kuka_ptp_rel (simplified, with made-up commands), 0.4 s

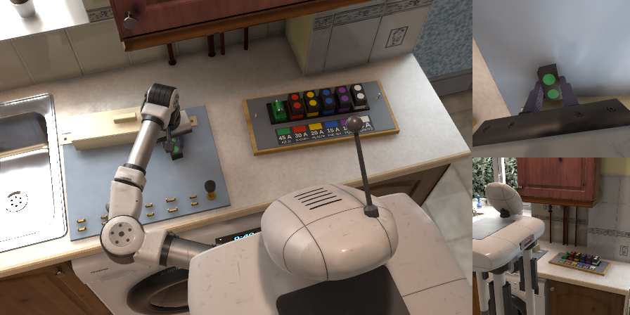R joints -68 96 84 101 84 94 144, 728 152 33, 1 0 -100, -5 100 0, 31. Torso joints 615. Base. Camera -58 200 1252, 49 -14 -86, -30 -95 -1

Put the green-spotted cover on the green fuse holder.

PTP_REL {A1 0.54, A2 2.72, A3 -2.98, A4 -1.23, A5 -3.11, A6 2.56, A7 -0.01}
GRIP(25.5)
